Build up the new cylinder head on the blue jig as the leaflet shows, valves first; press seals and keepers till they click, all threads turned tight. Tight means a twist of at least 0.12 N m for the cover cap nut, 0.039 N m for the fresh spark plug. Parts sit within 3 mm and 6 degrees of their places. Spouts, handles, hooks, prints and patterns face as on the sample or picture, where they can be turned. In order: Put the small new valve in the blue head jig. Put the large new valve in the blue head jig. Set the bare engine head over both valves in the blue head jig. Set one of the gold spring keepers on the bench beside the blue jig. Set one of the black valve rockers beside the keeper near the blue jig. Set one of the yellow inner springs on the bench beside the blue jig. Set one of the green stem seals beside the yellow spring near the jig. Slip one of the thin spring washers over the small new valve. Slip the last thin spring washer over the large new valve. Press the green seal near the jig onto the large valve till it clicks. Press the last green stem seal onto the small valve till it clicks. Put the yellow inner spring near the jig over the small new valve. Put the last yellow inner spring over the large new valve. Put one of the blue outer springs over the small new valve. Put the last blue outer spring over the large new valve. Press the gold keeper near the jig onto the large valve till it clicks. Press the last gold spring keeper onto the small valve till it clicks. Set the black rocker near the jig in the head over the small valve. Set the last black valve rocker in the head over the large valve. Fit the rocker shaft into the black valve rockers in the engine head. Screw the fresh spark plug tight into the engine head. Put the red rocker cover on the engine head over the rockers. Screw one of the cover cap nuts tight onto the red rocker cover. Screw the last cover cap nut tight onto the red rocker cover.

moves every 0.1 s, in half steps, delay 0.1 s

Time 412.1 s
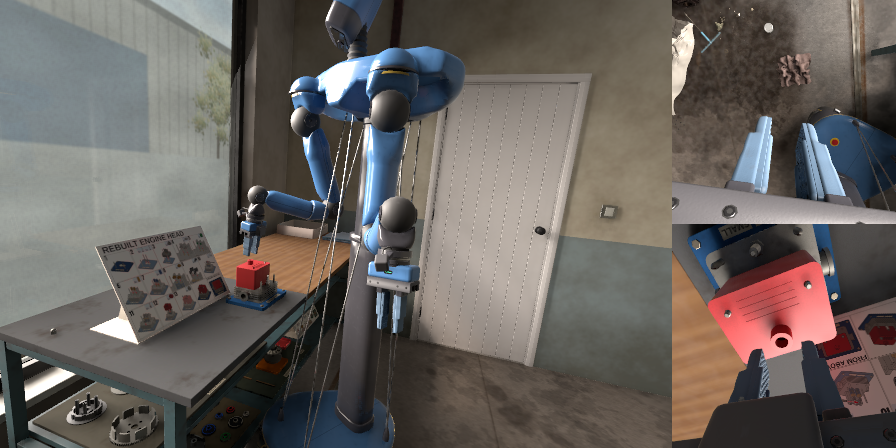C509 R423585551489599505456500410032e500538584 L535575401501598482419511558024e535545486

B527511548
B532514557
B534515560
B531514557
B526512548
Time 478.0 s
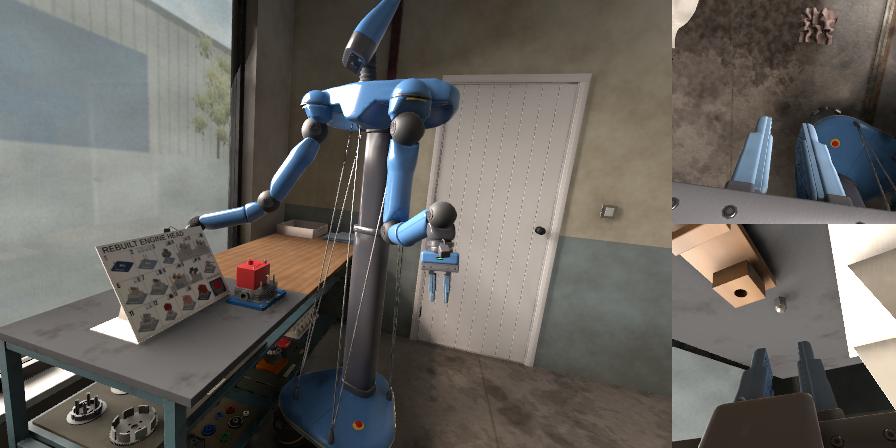C509 R337612552467577445585500448026e430537595 L577581454505598483408511539024e558549538

R500530500e502536500 L500530500e500534498
Re502520500 Le500518498
hold
hold
hold
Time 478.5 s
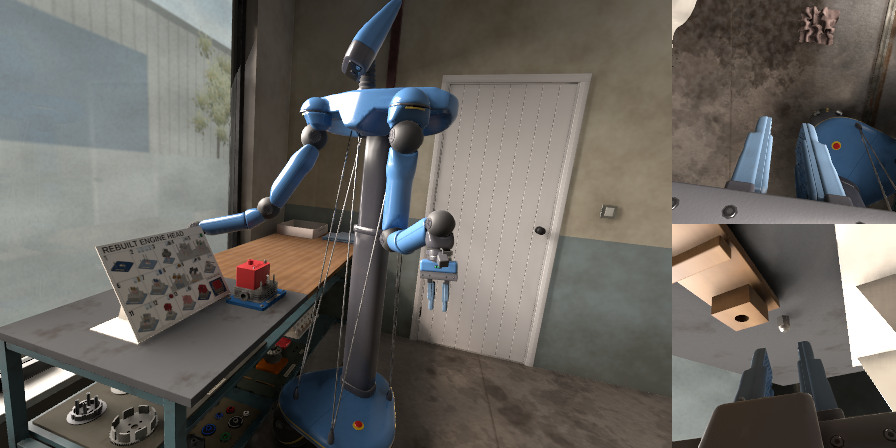C509 R336617551467577445585500448026e430544595 L577586454505598483408511539024e558556537

L500502500
R498502498
R495506488
R489508479
R490506477
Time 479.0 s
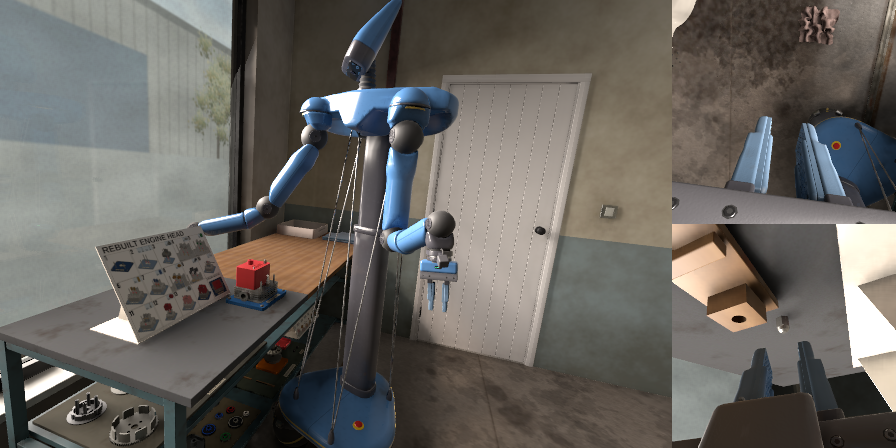C509 R336618550467577445585500448026e429543594 L577586454505598483408511539024e558556537

R491506481
R495504490
hold
hold
hold
R500510500
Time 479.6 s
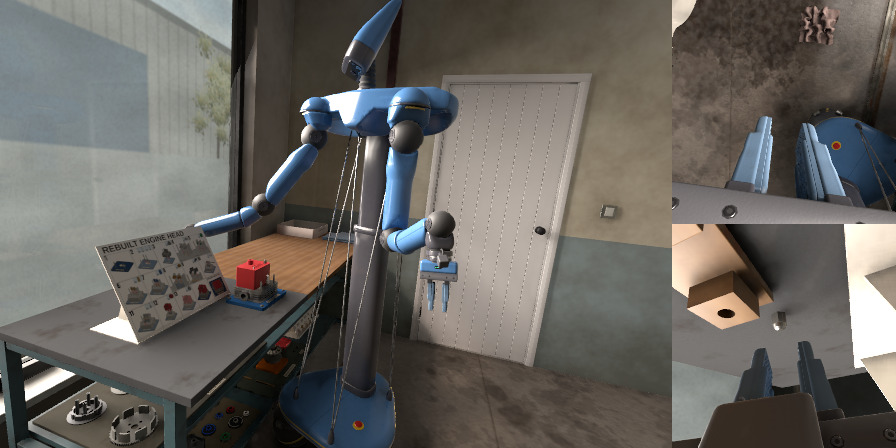C509 R334619546467577445585500448026e425541592 L577586454505598483408511539024e558556537

R500522500500498500500
R500524500
R502522500
R502516500
R502512502
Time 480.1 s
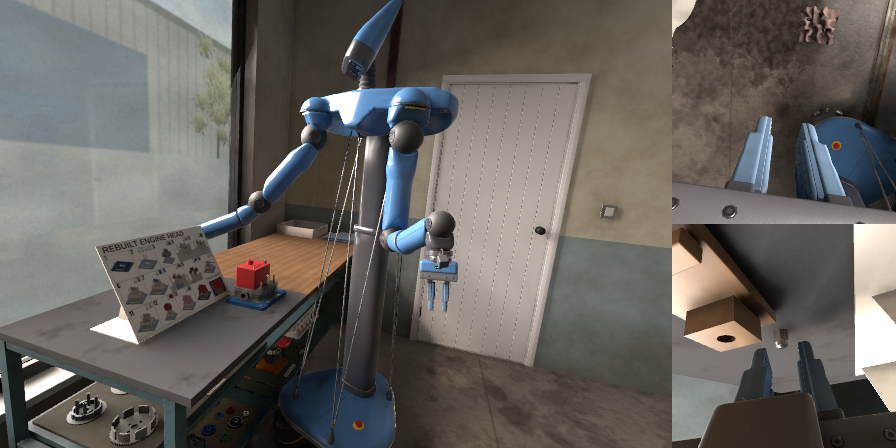C509 R334624546467577445586500449026e421538591 L577586454505598483408511539024e558556537

R500506502
hold
hold
R502500500500500500474
hold
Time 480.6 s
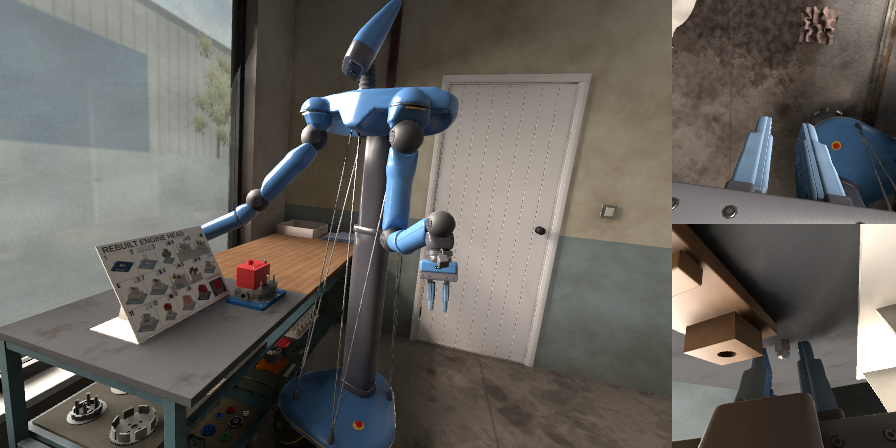C509 R334626547467577445586500449026e419536591 L577586454505598483408511539024e558556537

hold
hold
hold
hold
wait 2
R500484500
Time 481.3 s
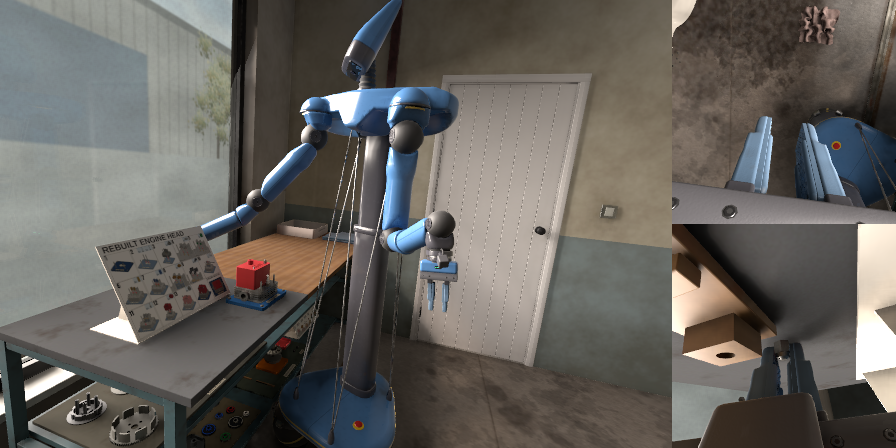C509 R334626547467577445586500449011e419536591 L577586454505598483408511539024e558556537

R500466504
R504450522
R513440545
R529444566
R542452581
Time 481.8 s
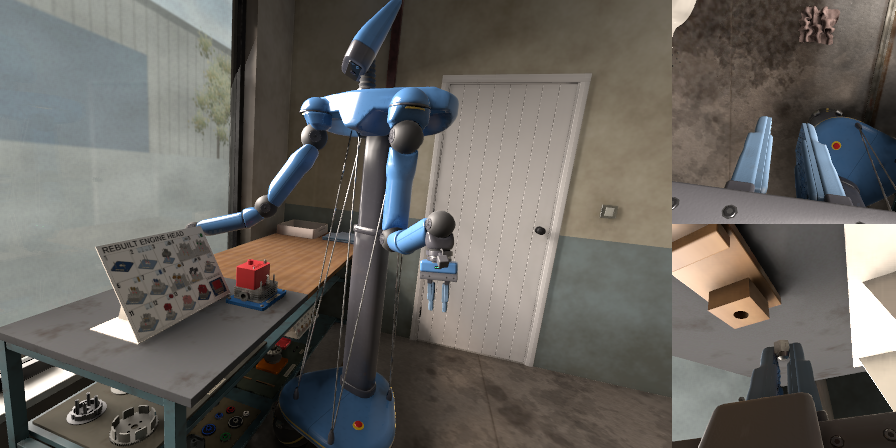C509 R335616552467577445586500449011e429544595 L577586454505598483408511539024e558556537

R560462583
R573468573500496500500
R586472558500484500500
R593470545500470500500
R596468529498462498500
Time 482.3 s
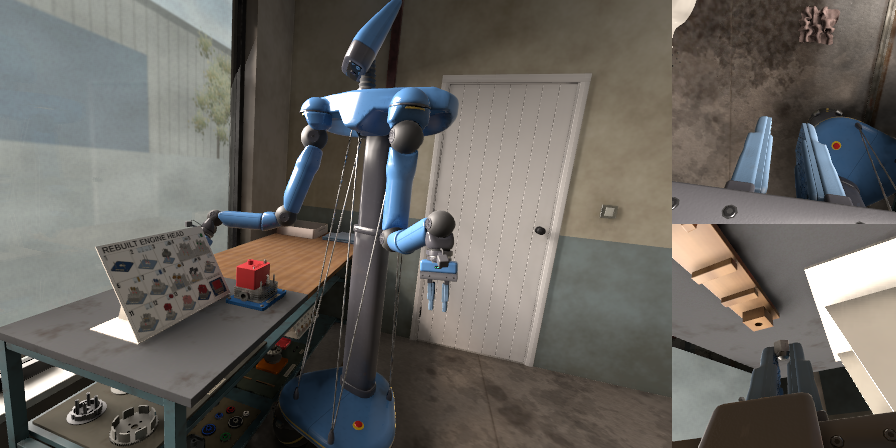C509 R353605572469577444588501453011e450553602 L577586454505598483408511539024e558556537

R597466515498462498500
R598464499500460500500
R597462483500460500500
R593460465500460498500
R590462452498460498500
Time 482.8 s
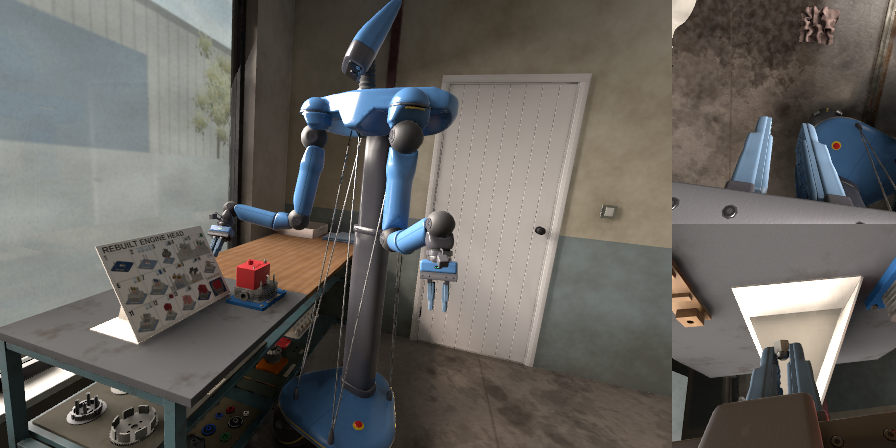C509 R379596574490577437599501486011e464555602 L577586454505598483408511539024e558556537

R586466442498460498500
R585468438498460500500
R581474436498460500500
R581478436498460498500
R581482434498460498500
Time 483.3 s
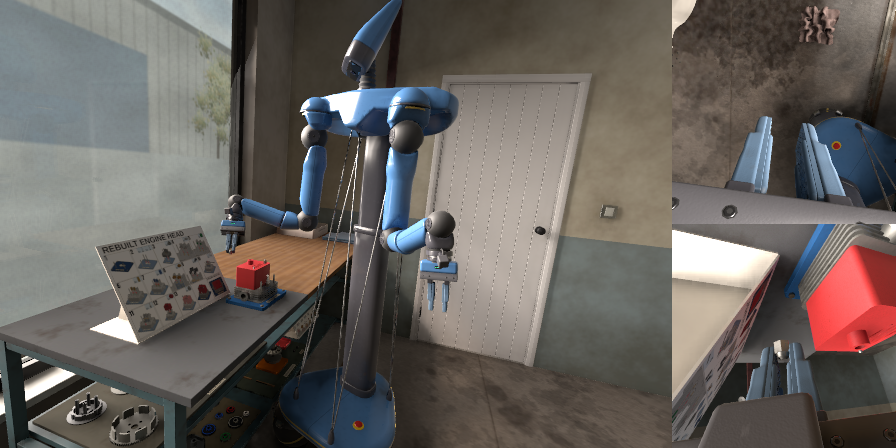C509 R402587559513577437598501522011e473556601 L577586454505598483408511539024e558556537

R583488434498462500500
R581494438498462500500
R574500443500464500500
R561512456500470498500
R548520467498476498500
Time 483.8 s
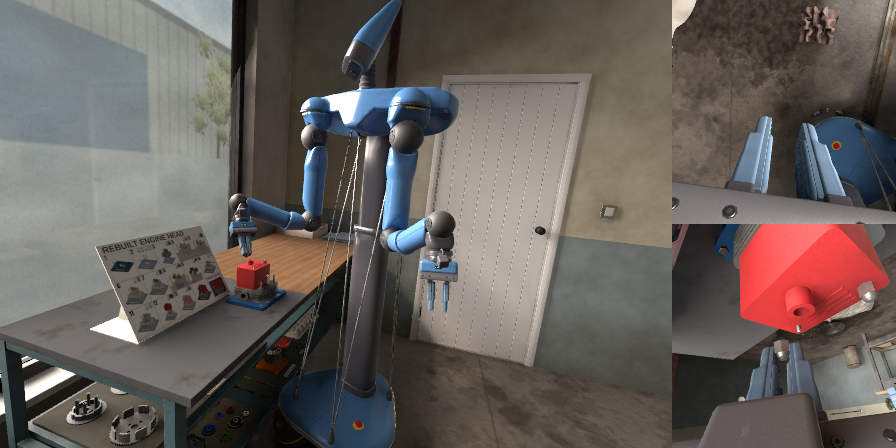C509 R424584543534577446584500554011e477556602 L577586454505598483408511539024e558556537

R532520478498484500500
R521516487498490500500
R510510495
R502502498500498500500
hold
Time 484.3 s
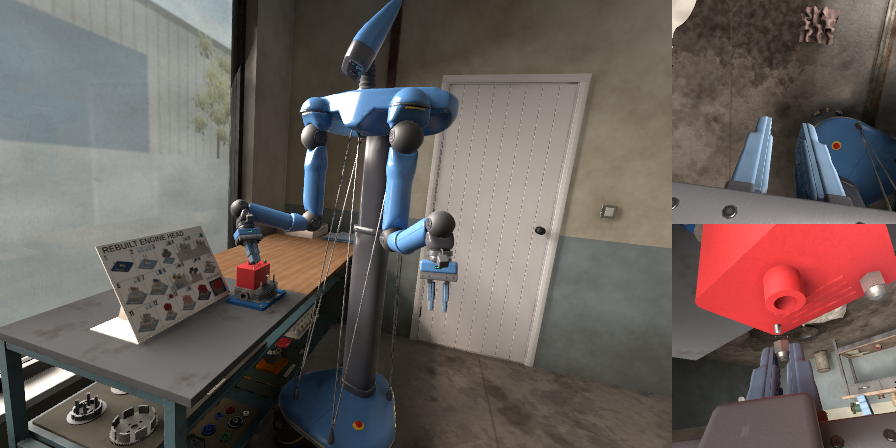C509 R432589537542576451576500565011e477556603 L577586454505598483408511539024e558556537

hold
R498506500
R498512500
R498512500
R500508500
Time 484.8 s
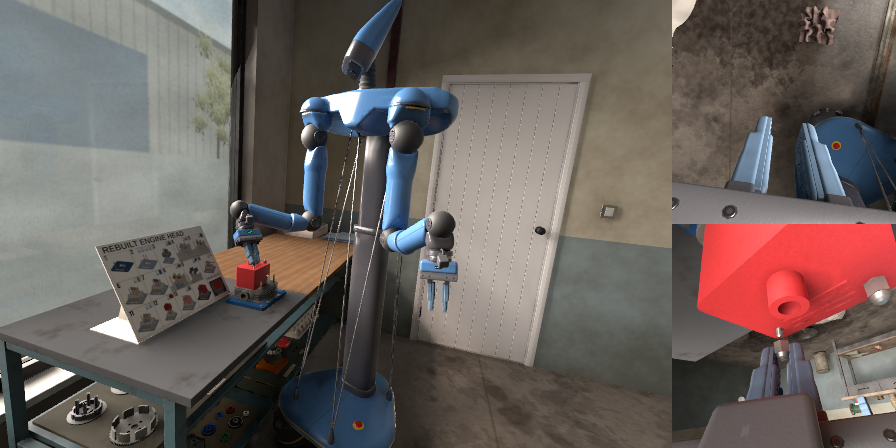C509 R432590537542577451576500565011e477556603 L577586454505598483408511539024e558556537

R500506500
R500506500
R500504500
hold
hold
